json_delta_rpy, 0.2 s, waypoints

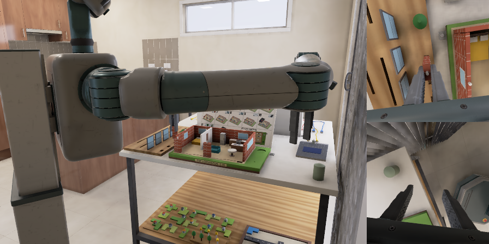R 704 -279 178, 0 0 -100, -100 -7 0, 66. L 551 385 80, 0 0 -100, 55 -83 0, 13. Base. Camera -97 -874 478, 47 85 -25, 87 -49 -2

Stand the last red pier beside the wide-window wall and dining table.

{"right": {"position": {"x": -0.1, "y": -0.1, "z": 0.1}}, "left": {"position": {"x": 5.2, "y": -23.4, "z": 56.0}, "rotation": {"roll": 0.0, "pitch": 0.1, "yaw": -5.1}, "grip": 0.06}}
